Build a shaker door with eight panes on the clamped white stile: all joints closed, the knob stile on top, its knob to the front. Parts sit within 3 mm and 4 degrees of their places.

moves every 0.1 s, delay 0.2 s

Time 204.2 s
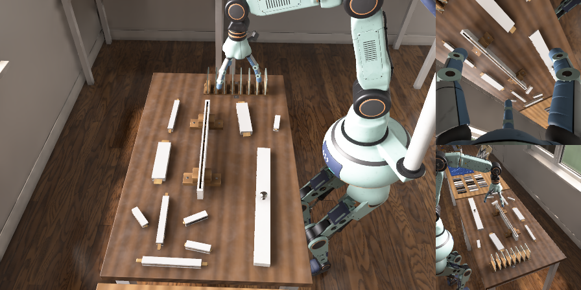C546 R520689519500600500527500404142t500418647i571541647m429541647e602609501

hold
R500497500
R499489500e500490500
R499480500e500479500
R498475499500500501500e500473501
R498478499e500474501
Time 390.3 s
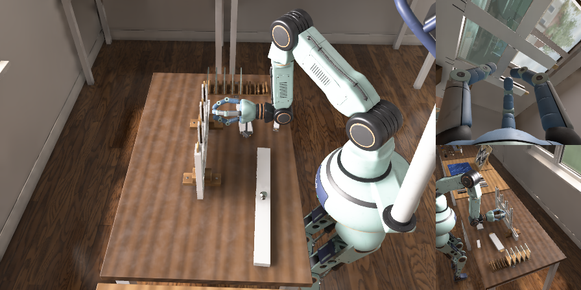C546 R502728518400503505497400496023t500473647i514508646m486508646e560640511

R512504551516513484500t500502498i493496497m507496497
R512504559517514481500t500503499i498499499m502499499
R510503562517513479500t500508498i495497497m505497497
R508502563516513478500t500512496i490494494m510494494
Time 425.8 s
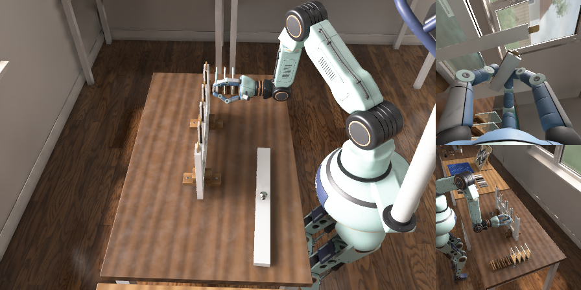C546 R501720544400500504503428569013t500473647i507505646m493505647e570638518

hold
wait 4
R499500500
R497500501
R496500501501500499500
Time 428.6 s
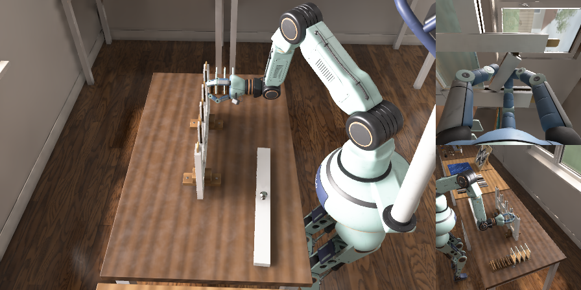C546 R492720543400502503500410543013t500473647i507505646m493505647e566638515

R500502499519500499500
R500501498519500499500
R500502498519500499500
R500502498514500500500
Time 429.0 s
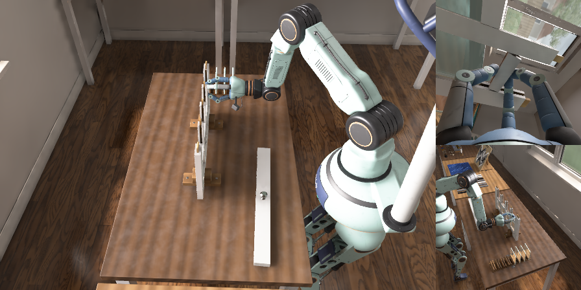C546 R492721543400501504499401511013t500473647i507505646m493505647e566638515

R500500499507500500500
hold
hold
hold
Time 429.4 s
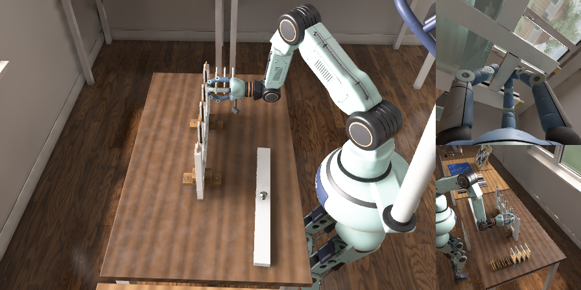C546 R492721542400501504499400501013t500473647i507505646m493505647e566639515

Rt500487499i502501501m497501499
Rt500489498i503501501m495502499
Rt500490498i504502502m493503500
Rt500492500i502502501m497502501
Rt500498501i499500500m501500501
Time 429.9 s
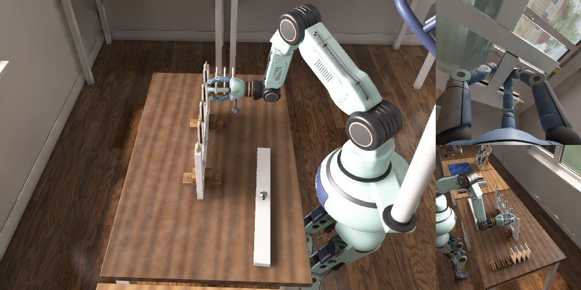C546 R492721542400501504499400501024t500463645i510505647m489506646e566639515

Rt500500502m504499500
Rt500503503i498499499
Rt500505502
Rt500505501m501499500
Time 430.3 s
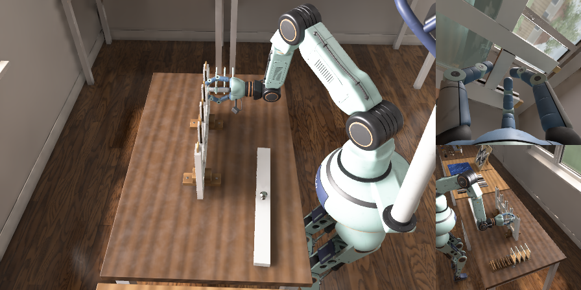C546 R492721542400501504499400501024t500462647i509505647m490506647e566639515

Rt500500499
Rt500497499
hold
hold
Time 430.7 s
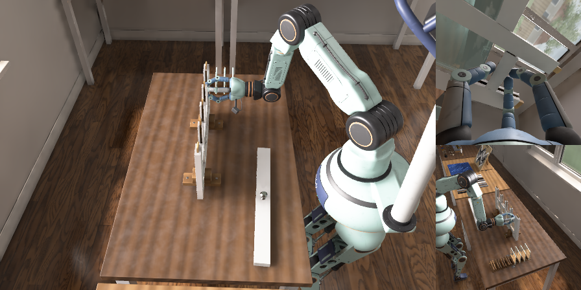C546 R492721542400501504499400501021t500465648i509505647m491505647e566639515

hold
R503501500500499500500t500500499
R507501500t500500498
R508500500501499501500
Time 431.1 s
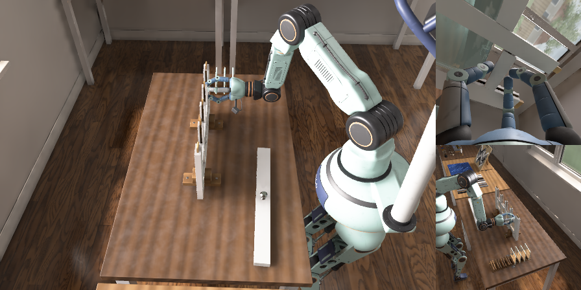C546 R492721542400501504499400501022t500463647i509505647m492505647e566639515

R507500500501498501500t500500499
R505504500t500500501
R502507500
R500508500
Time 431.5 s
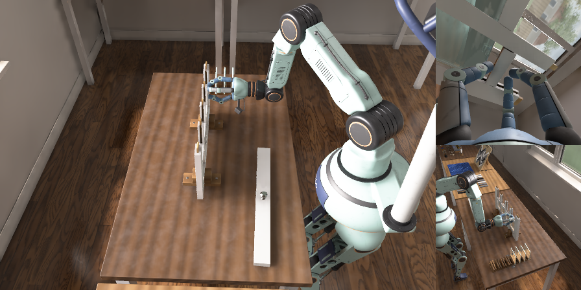C546 R496721542400500502500400500022t500462645i509505647m492505647e567640517

R500509500
R500509500
R500508500
R500506500
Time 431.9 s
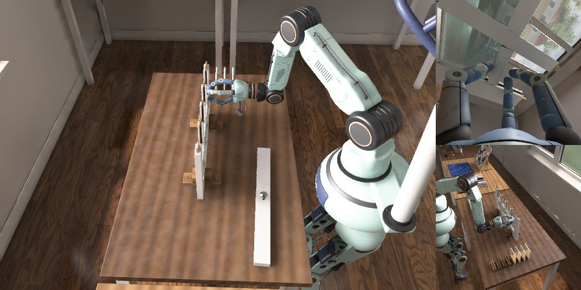C546 R496725542400500502500400500022t500462647i509505647m492505647e567643518

R500504500
R503502500t500501500
R507501500t500502500
R514500499
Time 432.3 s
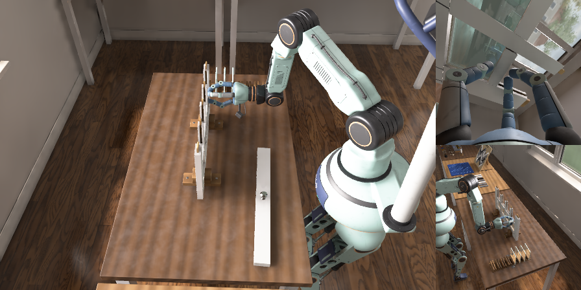C546 R496727542400500502500400500022t500462647i509505647m492505647e566645519

R517500499
R512500500
hold
hold
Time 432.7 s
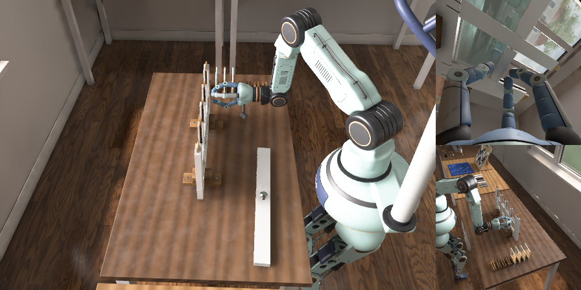C546 R502727542400500502500400500021t500464647i509505647m492505647e569644521

hold
R511500499t500506500i508505500m492505500
R521500499t500512500
R523500500t500512500m493504500
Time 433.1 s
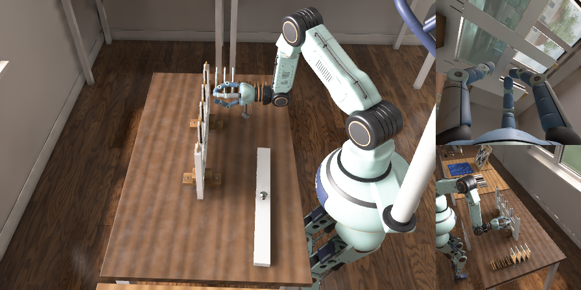C546 R502727542400500502500400500021t500464647i509505647m491505647e570644521

R520500500t500509500i503502500
R511500500t500501498i495497497m505497497
R504500499t500504500i501500500m499500500
Rt500504499i496498498m504498498
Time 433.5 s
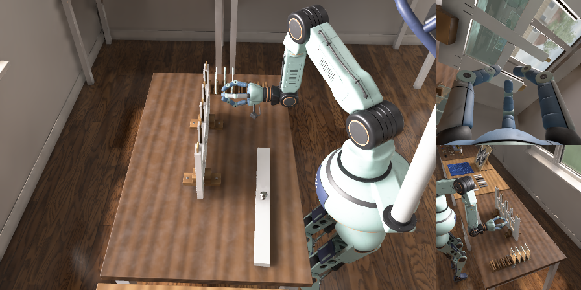C546 R512727542400500502500400500024t500477647i516509647m484509647e575643524

Rt500509497i492495496m508495496
Rt500511495i486492493m513492493
Rt500499501i502501501m498501501 B500498500
Ri509505504m491506504 B499495500
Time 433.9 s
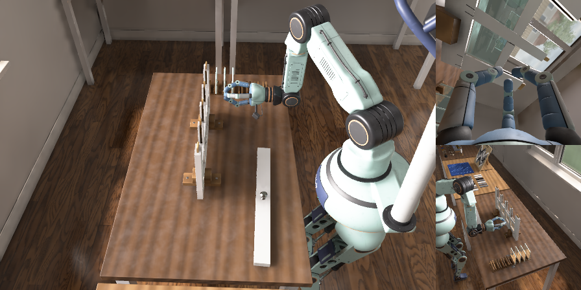C546 R512727542400500502500400500009t500484644i510505643m491505643e575643524

Rt500494504 B498491500
B498487500
R500500501 B498484500
Ri501501501m499500501 B497481501
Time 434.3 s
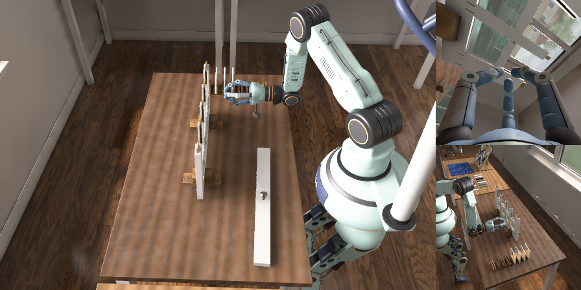C546 R513727545400500502500400500020t500481647i515508646m485509646e576643528

B496477501
B496474501
B495472500
B495470500
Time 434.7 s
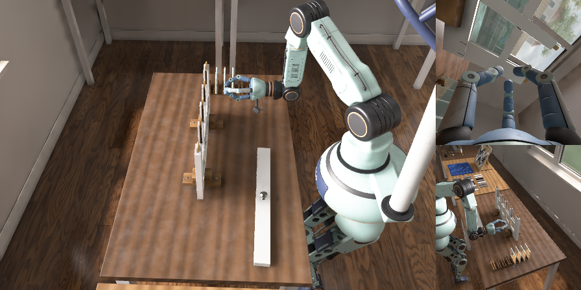C546 R514727553400500502500400500022t500481647i517509647m484510647e577643537

B495467501
B495465501
B494464501
B494463500
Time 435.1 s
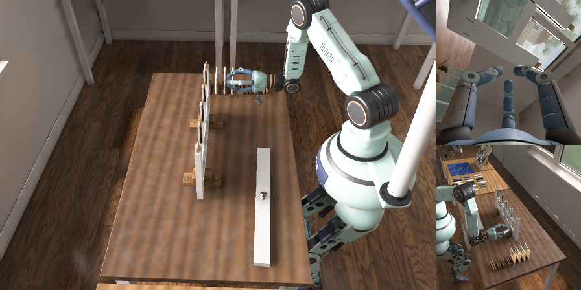C546 R516727567400500501500400500022t500481647i517509647m484509647e580643551

B494462500
R500500500 B494461501
B494461501
B494462501
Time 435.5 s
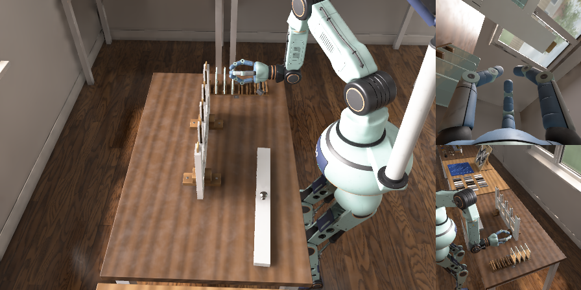C546 R519727583400500501500400500022t500481647i517509647m484509647e582643568

B494462501
B494463501
B494465500
B494467500
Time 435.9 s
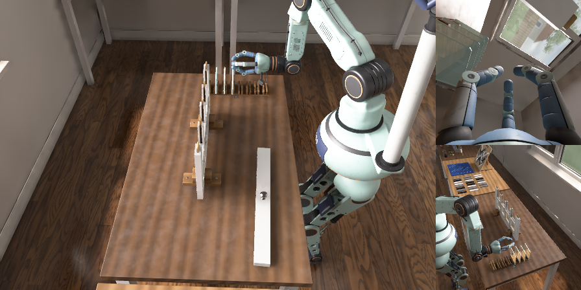C546 R521727599400500501500400500022t500481647i517509647m484509647e585643584

B495468501
B495470501
B496473501
B496476500
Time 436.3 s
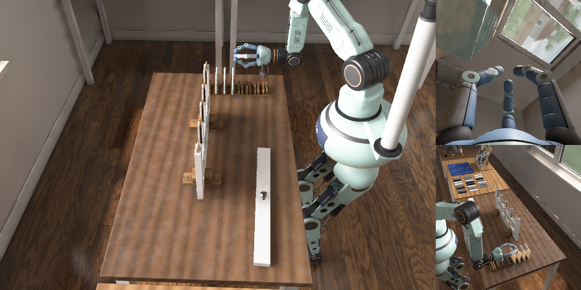C546 R524727614400500501500400500022t500481647i517509647m484509647e588643598

B497479500
B497482500
B498486500
B498489500
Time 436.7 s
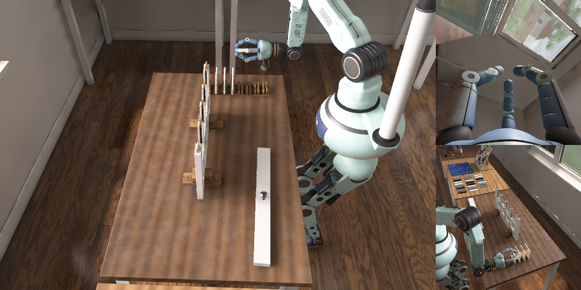C546 R526727624400500501500400500022t500481647i517509647m484509647e589643608

B499493501
B499497501
hold
hold
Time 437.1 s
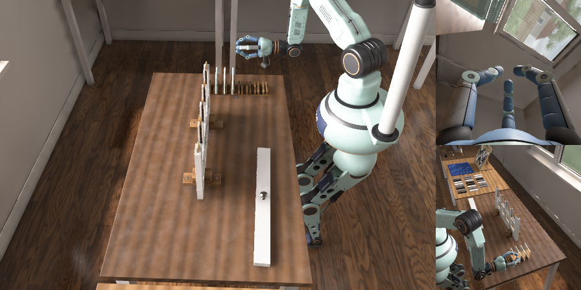C546 R526727628400500500500400500022t500481647i517509647m484509647e590643611

hold
hold
R498500502502502497500
R496500505504504492500
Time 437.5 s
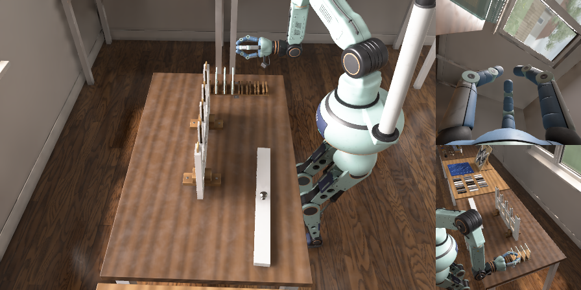C546 R526727628400500500500400500022t500481647i517509647m484509647e590643611

R494500507506507487500
R492501510508509482500
R491501511511511478500
R491500512512512475500
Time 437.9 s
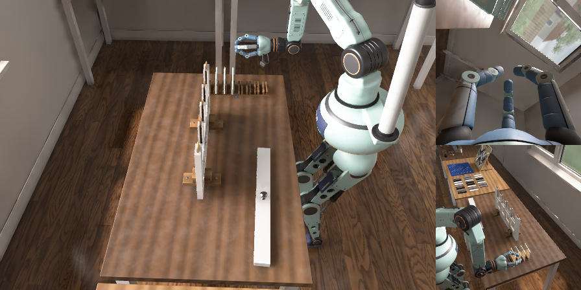C546 R524728630401514509485401494022t500481647i517509647m484509647e589634604

R492499510511511473500
R493499507509511472500
R494500502507511471500
R494501497503510470500
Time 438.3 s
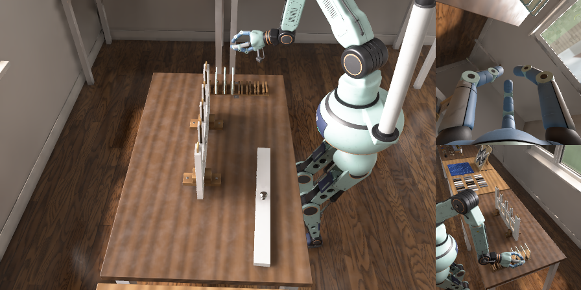C546 R521729636416545529449416483022t500481647i516509647m484509647e587619588

R492503487497509470500
R491504478492508470500
R493505472489506471500
R495507469487504471500
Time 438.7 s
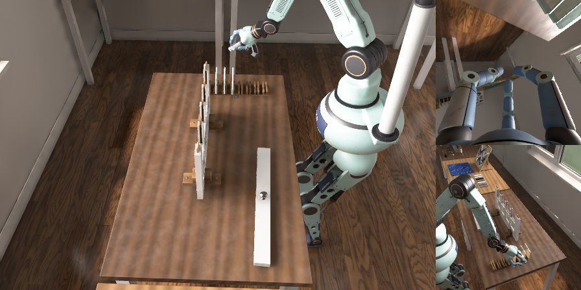C546 R519731633447575539416446491022t500481647i516509647m484509647e584612573

R498511462485500473500
R499514455482496476500
R498512457480497482500
R497510466482501488500
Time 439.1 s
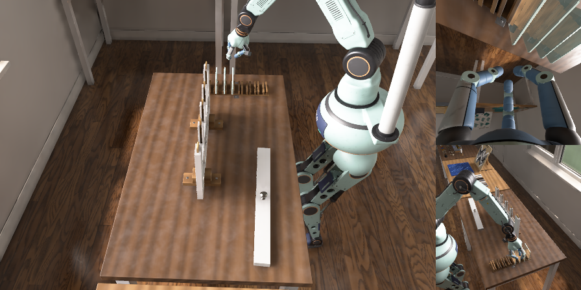C546 R519736617484596523401484500022t500481647i516509647m484509647e577615568

R497511479487503493500
R498512492493502497500
R500508498
hold
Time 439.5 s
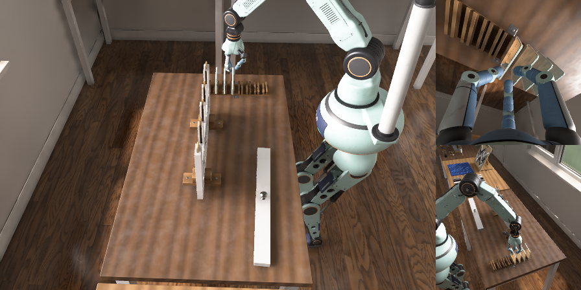C546 R518741604500600501400500502022t500481647i516509647m484509647e572620570

hold
hold
hold
hold
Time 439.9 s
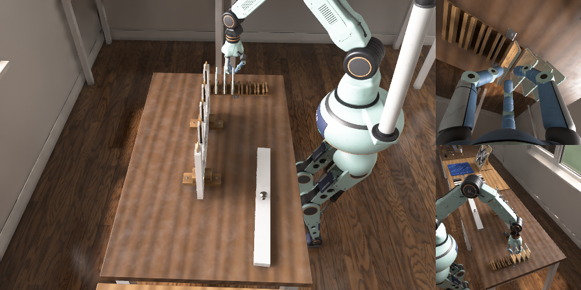C546 R519742604500600500400500503022t500481647i516509647m484509647e572620570

hold
R500506501
R500511501500499500500
R500513501
R500512500
R501510500
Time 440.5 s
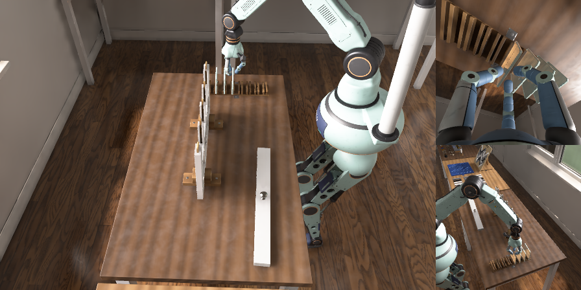C546 R519745604500600500400500502022t500481647i516509647m484509647e570622571

R500507500
hold
R500501500
hold
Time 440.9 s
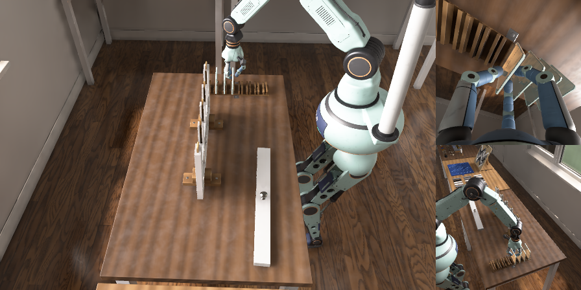C546 R519748604500600500400500502022t500481647i516509647m484509647e569624572

hold
Rt500506500i495497500m505498500
hold
Rt500506500i495497500m505497500
Rt500506500i495497500m505497500
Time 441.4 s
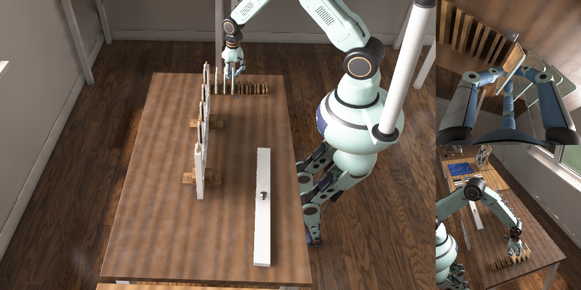C546 R519749604500600500400500502015t500485647i514508647m487508647e569624572

Rt500506500i495497500m505497500
Rt500501499i499499499m505497499
Rm506496499
Rt500504498i497498498m503497498
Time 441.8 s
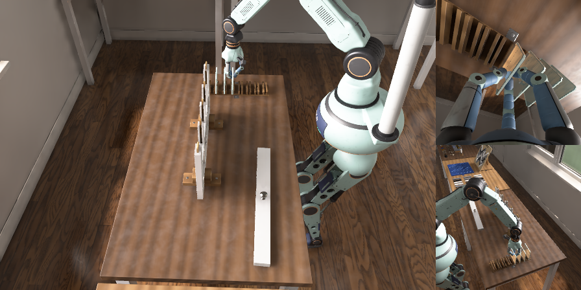C546 R519748604500600500400500502007t500488648i510507648m490507648e569624572

Rt500513494i486492492m512492492
Rt500522489i477486485m521487484
Rt500526484i473483478m527483476
Ri476483479m526482477
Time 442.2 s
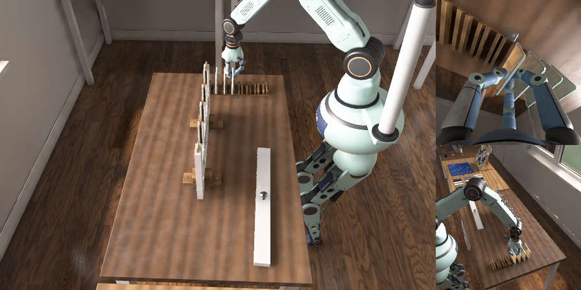C546 R519749604500600500400500502001t500490647i506506645m494506646e569624572

Ri476483480
hold
Rm525482478
R500498500
R500489500
R500479500
R499472499
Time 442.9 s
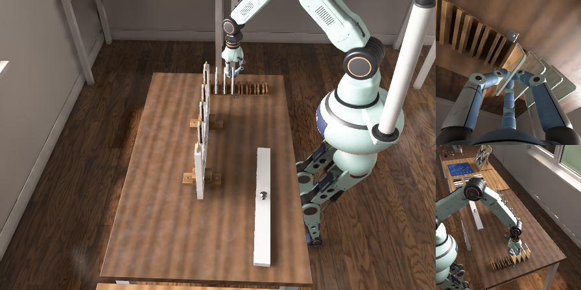C546 R519748604500600500400500502000t500490647i505505645m495505646e570623571

R498467498501500498500i477482480
R496460496503501496500
R492452492505502495500
R484449487507506497500
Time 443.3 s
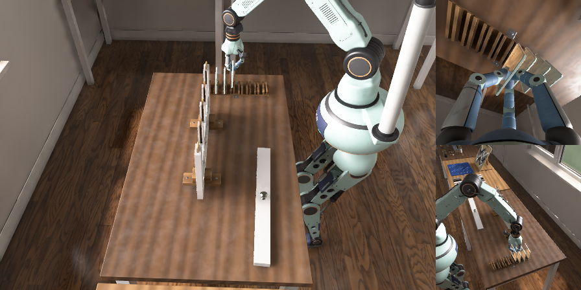C546 R518735603502600501400502502000t500490647i505505645m495505646e574616567

R475448483508512500500
R469453480508516505500
R464456477508518509500t499525484i478482480m524481478
R463460474506519511500
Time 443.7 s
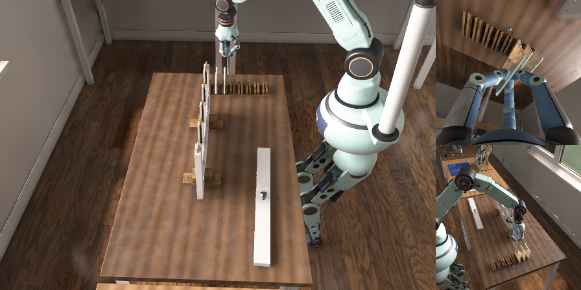C546 R510713597504599512401503515000t500490647i505505645m495505646e578611558

R463463470504518512500
R463466465502515513500
R466469461500510512500
R471472456500504509500
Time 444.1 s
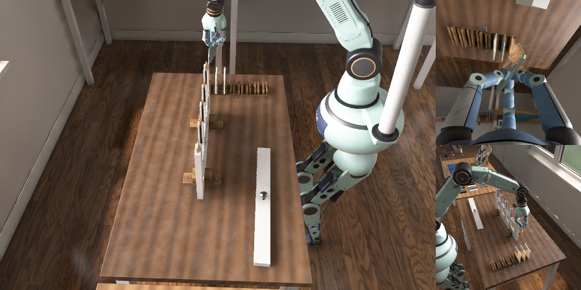C546 R492694583490597520411482543000t500490647i505505645m495505646e578609550

R475474451500499506500
R480477446499495504500
R486480445498493502500
R491482443497493500500t499525483i479481481m523481478
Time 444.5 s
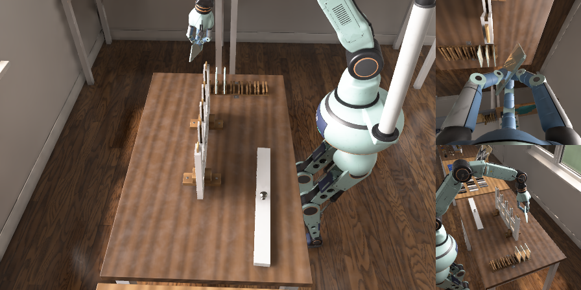C546 R482683565482596520414474544000t500490647i505505645m495505646e577608542

R494486442496493498500
R497488440496492497500
R500490440496492497500
R503491440496492497500
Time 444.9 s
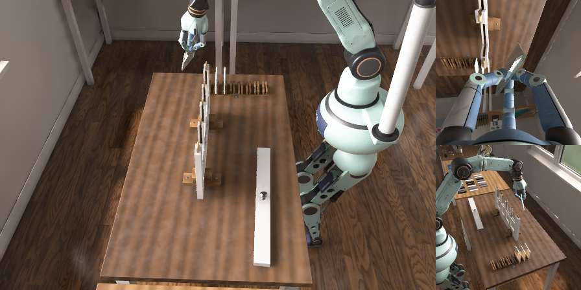C546 R478676540481597514410477536000t500490647i505505645m495505646e576609535

R505493440496492496500
R506494439496491496500t499526483i479481482m523481479
R507496440496491496500
R508497441495492496500
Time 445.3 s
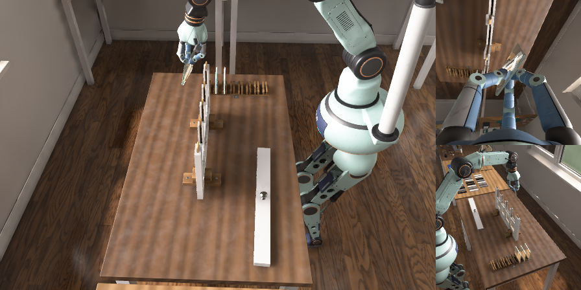C546 R480673513485599507405483526000t500490647i505505645m495505646e574612526

R509499440496491495500
R510502440496490495500
R510506442497491495500
R509511451499492495500
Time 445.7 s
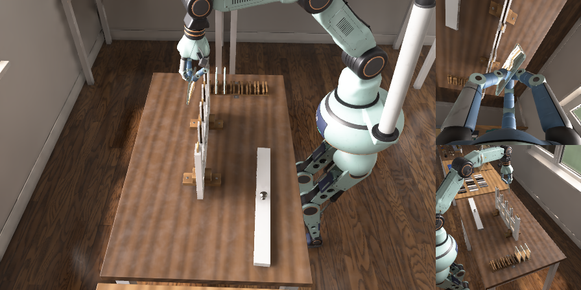C546 R484671486491600500401491513000t500490647i505505645m495505646e570618515

R508516463500494495500t499526483i480481482
R504519479500497496500t499526483
R501517493500499498500t499526483
R500510500t499526483m522480479
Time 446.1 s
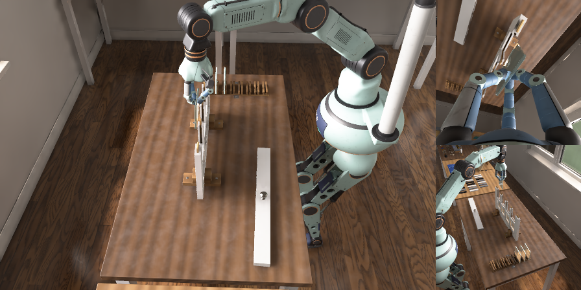C546 R489678466499600499400499502000t500490647i505505645m495505646e566627506

Rt499526482
Rt500525485i475484479m525484478
hold
hold
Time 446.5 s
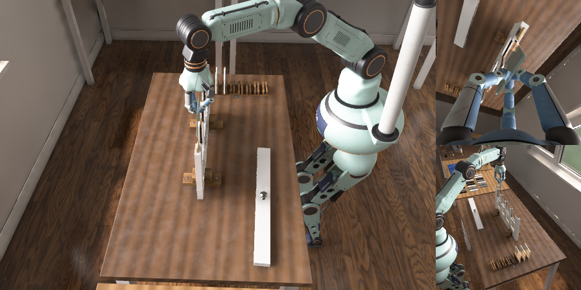C546 R489681466499600498400499502000t500490647i505505645m494505646e566627506

hold
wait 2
R500501500
R500502501500499499500
R500503501500499498500
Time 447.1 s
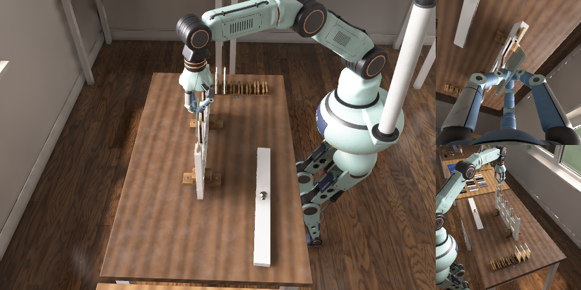C546 R489681466499600498400499502000t500491647i505506645m495506646e566627506

R500504501499499498500
R500505500
R500504500500500499500
R501505500
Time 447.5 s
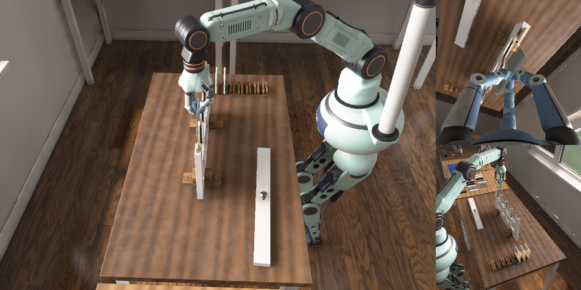C546 R489683466502600498400502501000t500491647i505506645m495506646e565628506

R500506500
R500505500
R500505500
R500505500
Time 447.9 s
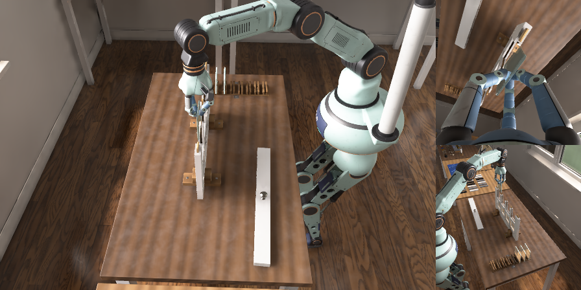C546 R489685466502600498400502501000t500491647i505506645m495506646e564629506

R500505500
R500505500
R500505500t500524484i476482478m525483477
R500505500
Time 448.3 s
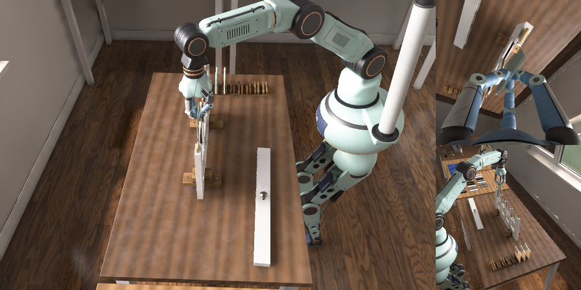C546 R489688466502600498400502501000t500491647i505506645m495506646e564628506

R500505500
R500505500
R500505500
R500504500
